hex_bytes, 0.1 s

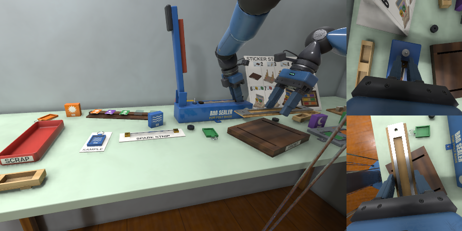R 339 175 530, -41 91 -10, -25 0 97, 53. L 301 212 779, 41 91 11, 25 0 -97, 19. Base. Camera 299, 1 37 93, 100 -3 0

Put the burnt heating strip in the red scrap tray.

80080080080080080087B82A80A79E800800800DEE800800800
